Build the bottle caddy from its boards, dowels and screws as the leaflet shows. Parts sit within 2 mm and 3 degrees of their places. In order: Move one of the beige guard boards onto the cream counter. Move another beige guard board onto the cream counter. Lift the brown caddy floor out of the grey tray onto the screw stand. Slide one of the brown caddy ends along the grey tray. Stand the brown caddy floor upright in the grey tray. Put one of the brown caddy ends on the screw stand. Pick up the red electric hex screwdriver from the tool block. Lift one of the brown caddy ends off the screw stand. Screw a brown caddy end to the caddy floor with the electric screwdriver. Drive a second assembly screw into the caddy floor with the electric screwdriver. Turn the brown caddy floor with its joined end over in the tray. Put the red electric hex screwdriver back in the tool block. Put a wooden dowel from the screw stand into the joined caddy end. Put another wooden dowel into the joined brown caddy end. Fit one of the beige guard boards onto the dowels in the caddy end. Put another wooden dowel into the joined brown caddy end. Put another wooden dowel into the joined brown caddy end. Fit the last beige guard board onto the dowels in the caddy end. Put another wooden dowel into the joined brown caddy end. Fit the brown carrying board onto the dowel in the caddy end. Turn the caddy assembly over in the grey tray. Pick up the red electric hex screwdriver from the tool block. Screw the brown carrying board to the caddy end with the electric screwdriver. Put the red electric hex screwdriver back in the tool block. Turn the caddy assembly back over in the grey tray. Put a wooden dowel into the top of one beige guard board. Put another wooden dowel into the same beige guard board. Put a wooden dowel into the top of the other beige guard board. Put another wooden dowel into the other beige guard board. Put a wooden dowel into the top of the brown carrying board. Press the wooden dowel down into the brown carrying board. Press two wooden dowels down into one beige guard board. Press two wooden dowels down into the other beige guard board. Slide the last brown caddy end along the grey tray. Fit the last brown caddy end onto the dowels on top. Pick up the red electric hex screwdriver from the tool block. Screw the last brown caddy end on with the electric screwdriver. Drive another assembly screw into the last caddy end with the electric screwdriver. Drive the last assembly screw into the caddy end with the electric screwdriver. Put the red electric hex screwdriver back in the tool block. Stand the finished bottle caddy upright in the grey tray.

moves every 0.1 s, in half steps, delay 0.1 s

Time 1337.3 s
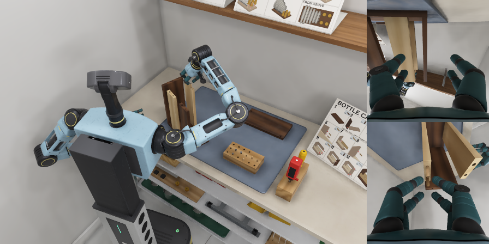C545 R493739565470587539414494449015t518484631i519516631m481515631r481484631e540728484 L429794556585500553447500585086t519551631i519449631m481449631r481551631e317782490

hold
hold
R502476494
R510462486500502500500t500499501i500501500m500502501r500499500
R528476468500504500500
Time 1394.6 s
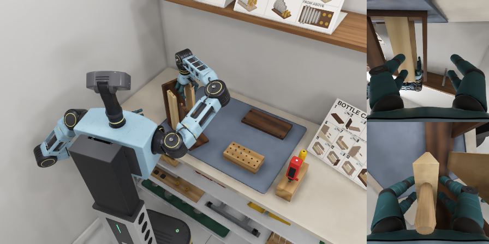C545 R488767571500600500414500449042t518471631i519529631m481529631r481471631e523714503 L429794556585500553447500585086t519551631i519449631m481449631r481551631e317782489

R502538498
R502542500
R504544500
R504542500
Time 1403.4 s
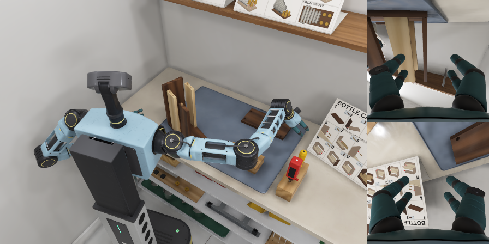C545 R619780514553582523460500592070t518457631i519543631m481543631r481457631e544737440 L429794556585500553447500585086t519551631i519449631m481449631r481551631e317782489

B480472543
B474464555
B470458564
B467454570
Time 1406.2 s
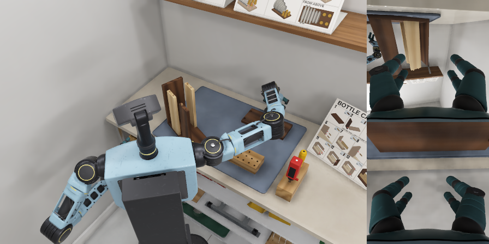C545 R608797574535582545421500561070t518457631i519543631m481543631r481457631e575736474 L423794508548500588412500548086t519551631i519449631m481449631r481551631e358782395

R496544516
R498532508
R498518502
hold
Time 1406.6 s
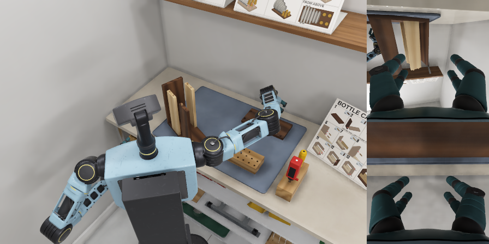C545 R608805577535582545420500561070t518457631i519543631m481543631r481457631e572737481 L423794508548500588412500548086t519551631i519449631m481449631r481551631e357782395

R498500498
hold
hold
R498514498
R498528498502500500500
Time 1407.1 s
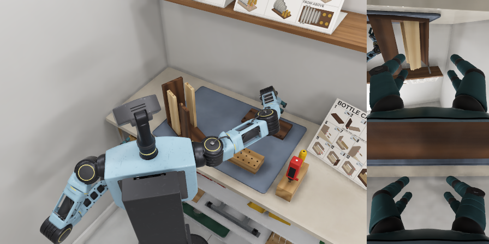C545 R608806577535582545420500560070t518457631i519543631m481543631r481457631e572738481 L423794508548500588412500548086t519551631i519449631m481449631r481551631e357782395

R498540498
R498540498
R498536496
R496528496
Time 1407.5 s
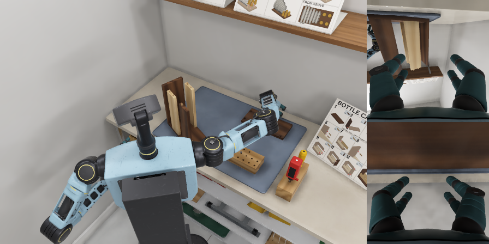C545 R608813577535582546420500561070t518457631i519543631m481543631r481457631e571740483 L423794508548500588412500548086t519551631i519449631m481449631r481551631e357782395

R494518490
R488508482
R480500474
R472496466
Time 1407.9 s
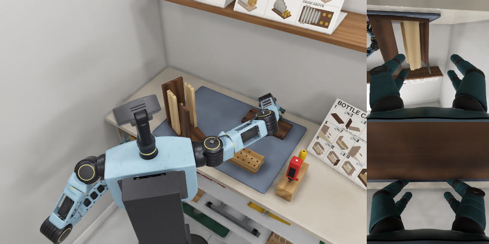C545 R607816576535582546420500561070t518457631i519543631m481543631r481457631e571741483 L423794508548500588412500548086t519551631i519449631m481449631r481551631e357782395

R466498454
R460498446
R458500442t501500500
R456500440
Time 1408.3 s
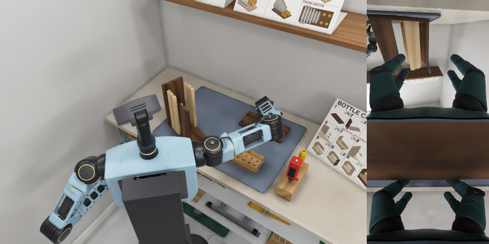C545 R601816569535581546420500560070t518457631i519543631m481543631r481457631e575740475 L423794508548500588412500548086t519551631i519449631m481449631r481551631e357782395

R454500440
R454500438
R454500438
R454500438
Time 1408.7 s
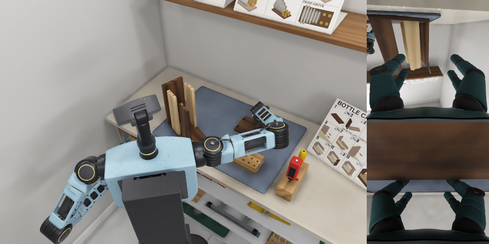C545 R594816559535581546420500560070t519457631i519543631m481543631r481457631e579740465 L423794508548500588412500548086t519551631i519449631m481449631r481551631e357782395

R454500440
R456500442
R460500446
R464500452
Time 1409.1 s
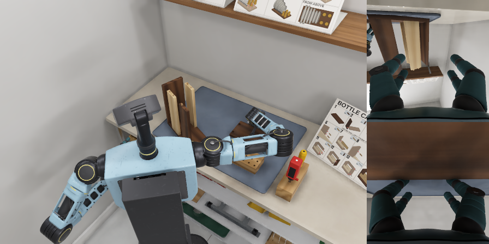C545 R587816550535581546420500560070t519457631i519543631m481543631r481457631e581741456 L423794508548500588412500548086t519551631i519449631m481449631r481551631e357782395

R470500460t500501500
R478500470
R490492484
R498480496
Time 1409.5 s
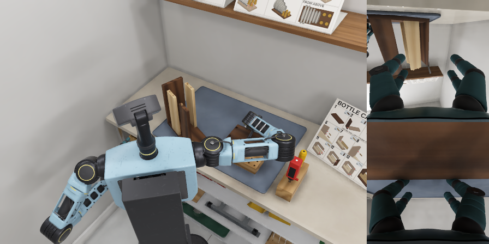C545 R582816544535581547420500560070t518457631i519543631m481543631r481457631e581742450 L423794508548500588412500548086t519551631i519449631m481449631r481551631e357782395

R504462504
R504448504
R502442504t500499500
R500446502
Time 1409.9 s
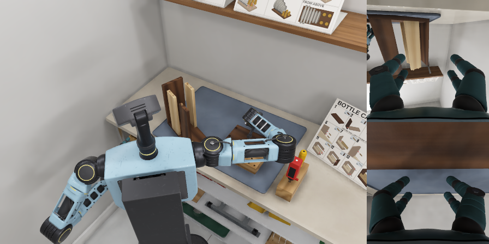C545 R583810544535582546420500560069t519458631i519543631m481543631r481457631e581742449 L423794508548500588412500548086t519551631i519449631m481449631r481551631e357782395

R500462502
R500480500
hold
hold
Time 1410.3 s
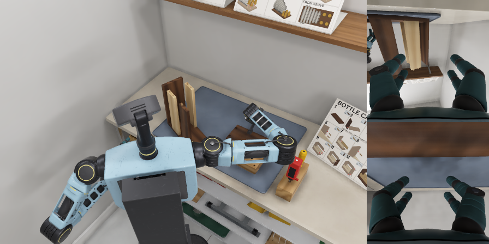C545 R583804545535582546420500560070t519457631i519543631m481543631r481457631e581742447 L423794508548500588412500548086t519551631i519449631m481449631r481551631e357782395

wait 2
R498482498e498508498
R498464498
R498454498
R500456498
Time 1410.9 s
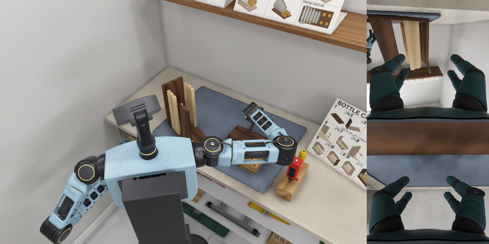C545 R583801545535582546420500560070t519457631i519543631m481543631r481457631e581742446 L423794508548500588412500548086t519551631i519449631m481449631r481551631e357782395

R500462498
R500470500
R498482500
R498490500
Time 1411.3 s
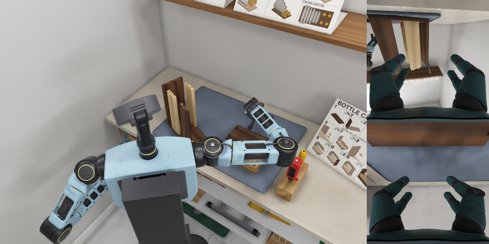C545 R583795545535582546420500560070t519457631i519543631m481543631r481457631e581743445 L423794508548500588412500548086t519551631i519449631m481449631r481551631e357782395

hold
hold
hold
R498496498 L498496498
R498486498e500490500 L498486498e502490498
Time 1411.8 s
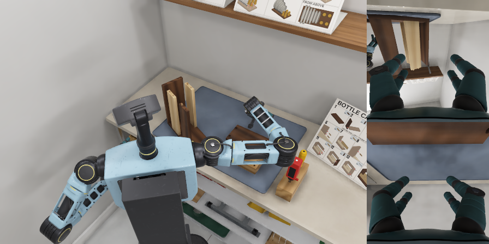C545 R583794545535582546420500560070t519457631i519543631m481543631r481457631e581742445 L423794508548500588412500548086t519551631i519449631m481449631r481551631e357782395

R498472498e500474500 L498472498e502476498
R498456498e500460500 L500456498e504462498
R498442498e500452500 L500444498e508454494
R498434498e500448500 L498438498e510450494
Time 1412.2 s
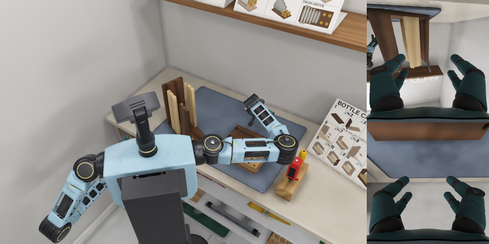C545 R583789545535582546420500560070t519457631i519543631m481543631r481457631e581739445 L423789508548500588412500548086t519551631i519449631m481449631r481551631e358779395

R500438498e500448500 L498440498e506450496
R500448498e500450500 L498448498e502450500
R498452498e500450500 L498450500e500450502
R498446498e500448500 L498448500e500448500
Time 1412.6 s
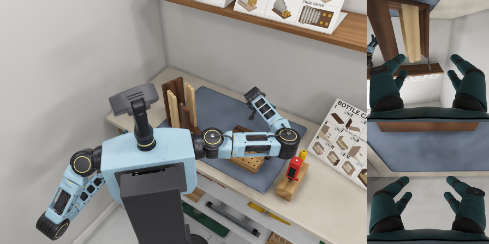C545 R583779545535582546420500560070t519457631i519543631m481543631r481457631e581730445 L423779508548500588412500548086t519551631i519449631m481449631r481551631e359770394

R498444498e500446500 L498446500e500448500
R498446498e500448502 L498448498e500448500
R498448498e500448502 L498448498e500448500
R498448498e500448502 L498450498e498446502
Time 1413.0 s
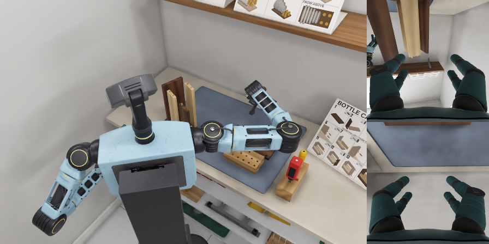C545 R583770545535582546420500560070t519457631i519543631m481543631r481457631e581721445 L423770508548500588412500548086t519551631i519449631m481449631r481551631e359762394

R498446498e500446502 L498446498e498446500
R498448498e500448502 L498450498e498446502
R498458498e500448502 L498458498e490446508
R498472498e500460502 L500474498e488458510
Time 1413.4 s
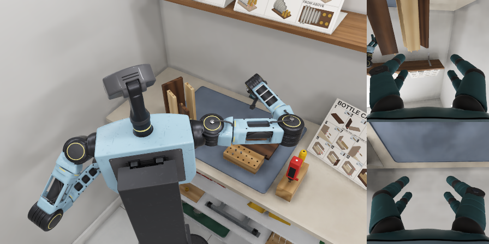C545 R583761545535582546420500560070t519457631i519543631m481543631r481457631e581712445 L423761508548500588412500548086t519551631i519449631m481449631r481551631e359752394

Le492476508
hold
L498498498
hold
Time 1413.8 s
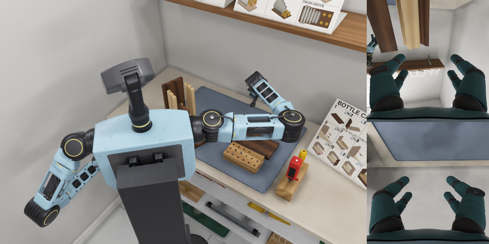C545 R583759545535582546420500560070t519457631i519543631m481543631r481457631e581707445 L423759508548500588412500548086t519551631i519449631m481449631r481551631e357747395

hold
B499499496
B494496484
B488491468
B482487452
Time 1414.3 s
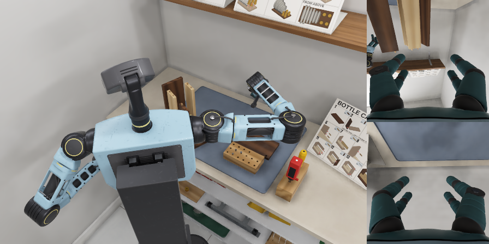C545 R586759542536582545422500562070t519457631i519543631m481543631r481457631e583707442 L425759508550500587413500550086t519551631i519449631m481449631r481551631e358747396

B478485441
R506498494 B475483434
B474483432
B476484434
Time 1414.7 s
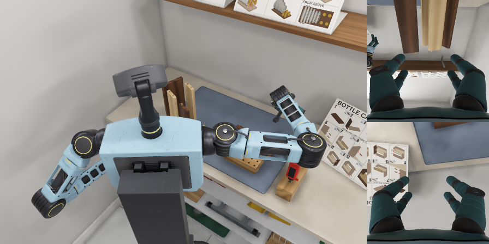C545 R612759510543582539433500574070t519457631i519543631m481543631r481457631e591707412 L447759503563500577423500563086t519551631i519449631m481449631r481551631e362747404

B479486442
B484488455
B489492471
B496496486
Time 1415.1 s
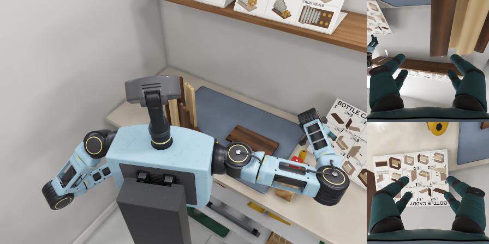C545 R632758473549582531446500584070t519457631i519543631m481543631r481457631e595707381 L469759495576500565435500576086t519551631i519449631m481449631r481551631e367747413

B503495488
B510489477
B516480460
B521472446
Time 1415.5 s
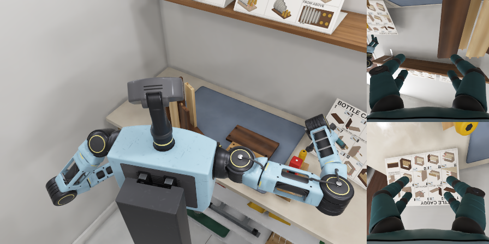C545 R637757465551581528451500587070t519457631i519543631m481543631r481457631e597707374 L475759495579500561439500579086t519551631i519449631m481449631r481551631e371747418

B524466437
B526464432
B526465432
B523468437
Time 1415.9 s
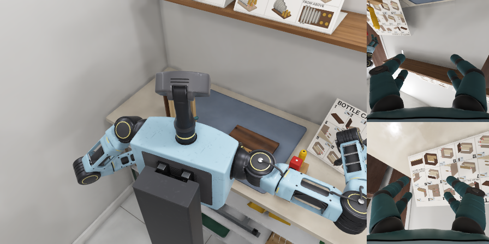C545 R663759440554582519468500595070t519457631i519543631m481543631r481457631e606707358 L510759499589500546454500589086t519551631i519449631m481449631r481551631e392747441

B520473447
L490498498 B515480461
B509489477
hold
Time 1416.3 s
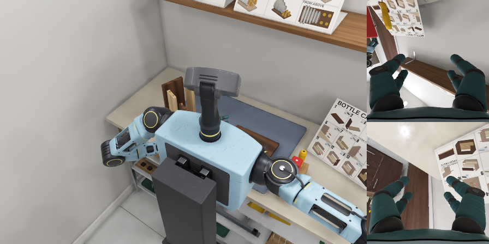C545 R681759413557582510483500599070t519457631i519543631m481543631r481457631e611707342 L539759496595500531469500595086t519551631i519449631m481449631r481551631e413747458

hold
hold
hold
hold
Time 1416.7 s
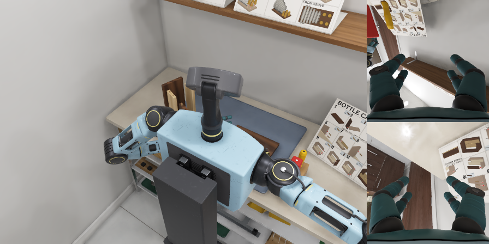C545 R681758411557581509484500599070t519457631i519543631m481543631r481457631e611707340 L540759496595500530470500595086t519551631i519449631m481449631r481551631e414746460

hold
hold
hold
hold
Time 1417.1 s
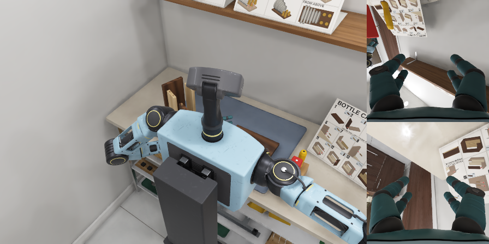C545 R682759411557582509484500599070t519457631i519543631m481543631r481457631e611707341 L541759496595500530470500595086t519551631i519449631m481449631r481551631e415747460

L510494496508508502500t500502500i500498500m500498500r500502500
L526486490516516504500
L544480484526524506500
L552476478530530508500
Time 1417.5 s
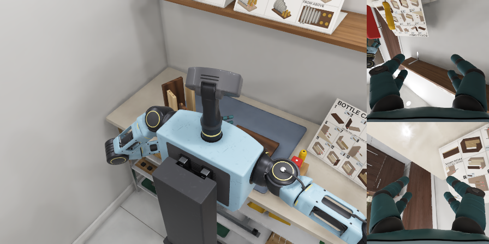C545 R681758411557582509484500599070t519457631i519543631m481543631r481457631e611707341 L542758495596500526474496596088t519552631i519448631m481448631r481552631e416748462

L558472476538536510500
L560470472544540512500
L556470472548540512500
L550472472550540514500
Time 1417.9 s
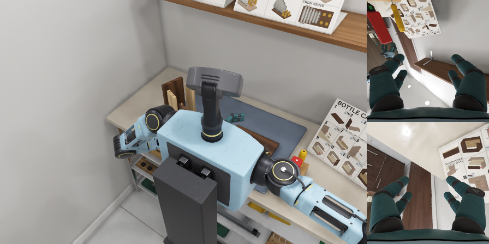C545 R682758411557582509484500599070t519457631i519543631m481543631r481457631e611707341 L552754491600502508493475597089t519553631i519447631m481447631r481553631e422752473

L542476476552540514500e547476618
L536478478554540516500e549466614
L528482484556538516500e547462604
L522484488556536518500e547464586
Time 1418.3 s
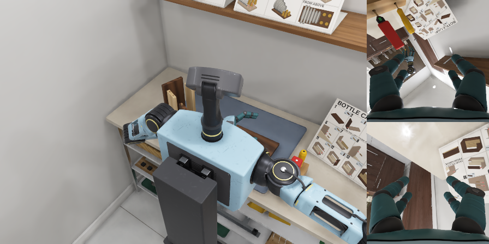C545 R682758411557582509484500599070t519457631i519543631m481543631r481457631e611707341 L561750486599511487517448584089t519553631i519447631m481447631r481553631e430751491

L516486494556534518500e547466574
L510488498558532518500
L506488504558532518500
L502490510558530518500
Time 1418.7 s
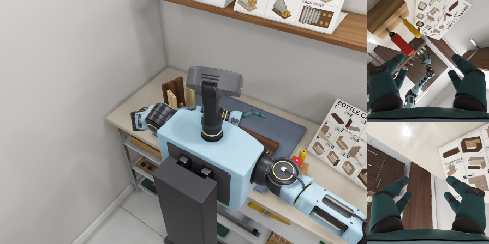C545 R682758411557582509484500599070t519457631i519543631m481543631r481457631e611707341 L565748484592527474538427557090t519553631i519447631m481447631r481553631e438745504

L496488520558528520500
L492488526558526520500
L488486534558524522500
L484484538558522522500
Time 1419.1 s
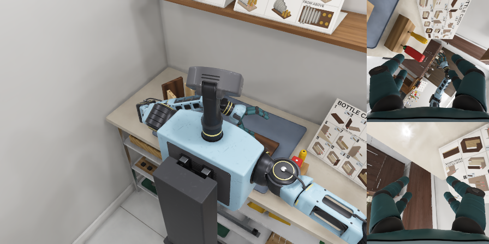C545 R682758411557582509484500599070t519457631i519543631m481543631r481457631e611707341 L565747487583547472554418522090t519553631i519447631m481447631r481553631e445740512

L480478546558522524500
L476476552558520526500
L472474560558518528500
L470476568556518530500
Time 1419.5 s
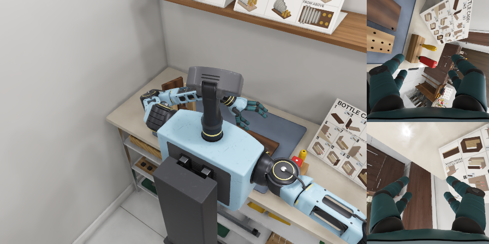C545 R682758411557582509484500599070t519457631i519543631m481543631r481457631e611707340 L562744495572567481565425486090t519553631i519447631m481447631r481553631e451732518

L473486580552520534500
L477504590546520538500
L491542594530522540500
L503582590514520538500
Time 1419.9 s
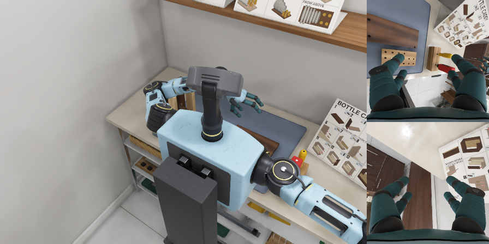C545 R682758411557582509484500599070t519457631i519543631m481543631r481457631e611707340 L557742508557582497574448457090t519553631i519447631m481447631r481553631e456724523

L511614578500518534500
L510630568492514528500
L504638560490512524500
L496640558490510522500
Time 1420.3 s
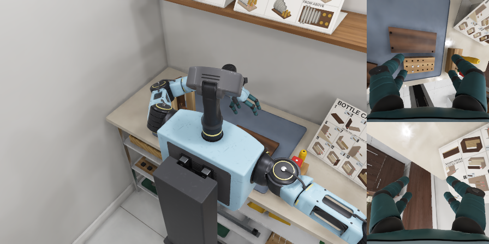C545 R682758411557582509484500599070t519457631i519543631m481543631r481457631e611707340 L558759523537593494577466447090t519553631i519447631m481447631r481553631e463726523

L486636556494508520500
L480630556496508518500
L476618554500506514500
L472604548502506512500
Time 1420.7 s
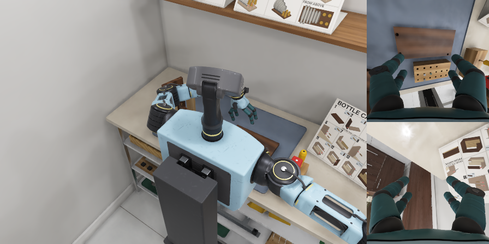C545 R682758411557582509484500599070t519457631i519543631m481543631r481457631e611707340 L557782532525596487578473443090t519553631i519447631m481447631r481553631e469731521

L476588538502504510500
L480574526502502508500
L488560514
L492544506
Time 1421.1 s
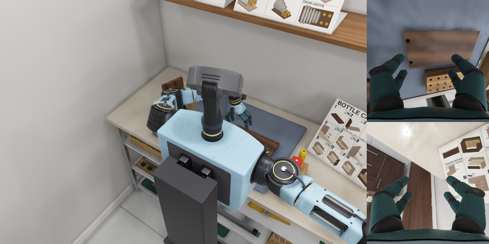C545 R682758411557582509484500599070t519457631i519543631m481543631r481457631e611707340 L553798540517598486578478441090t519553631i519447631m481447631r481553631e473734519

L496526502
hold
hold
hold
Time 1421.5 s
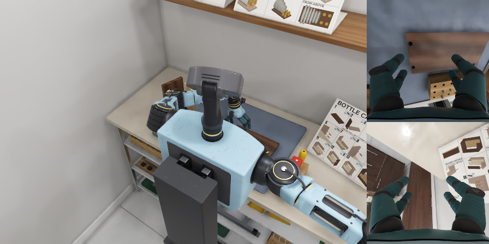C545 R682758411557582509484500599070t519457631i519543631m481543631r481457631e611707340 L553803541516598487578479441090t519553631i519447631m481447631r481553631e474735518

hold
hold
hold
L496498498
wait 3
R484498514494490500500t500494500i500506500m500506500r500494500
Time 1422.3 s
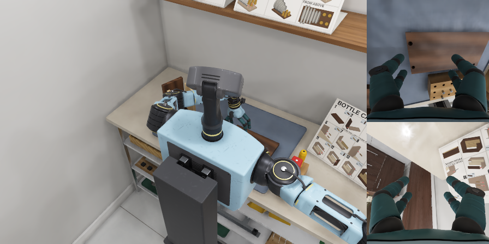C545 R682758411557582509484500599070t519457631i519543631m481543631r481457631e611707340 L553803540517598487578479441090t519553631i519447631m481447631r481553631e474735518

R468498530488478502500t500490500i500510500m500510500r500489500
R452498548480464504500r500490500
R440498560476456504500
R431498573472446506500m500503500
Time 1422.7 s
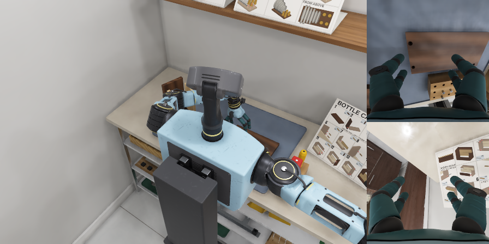C545 R677758417555583510471507595088t519448631i519551631m481551631r481448631e612706342 L553803540517598487578479441090t519553631i519447631m481447631r481553631e474735518

R423498581468440506500
R419496589466436506500
R417498591464434506500
R415498591464434506500
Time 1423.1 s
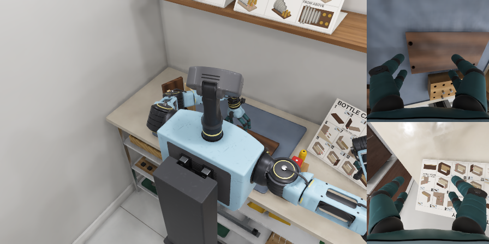C545 R664758431548587512440522577090t519447631i519553631m481553631r481447631e618704348 L553803540517598487578479441090t519553631i519447631m481447631r481553631e474735518

R415498591466432506500
R413498591468432506500
R415498591472430506500e535476590 Le502500500
R415498591474428506500
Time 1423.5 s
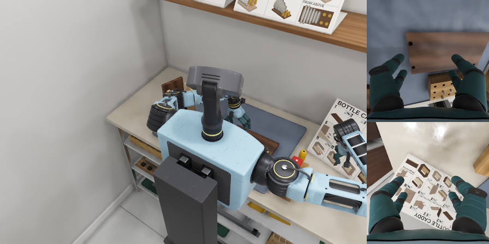C545 R649758446540591512415532541090t519447631i519553631m481553631r481447631e625702362 L553803541517598487578479441090t519553631i519447631m481447631r481553631e474735518

R415498591476428506500
R415498591478428506500
R415498591478428506500
R415498591478428506500
